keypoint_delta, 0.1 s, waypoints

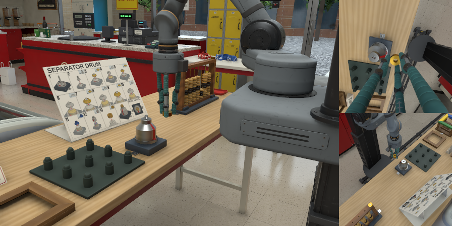R -1 314 995, 0 100 0, 93 0 37, 32. Base. Camera 1263, 1 31 95, 100 -2 0

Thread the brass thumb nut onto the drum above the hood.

R460490510515500489485500511 B500500500
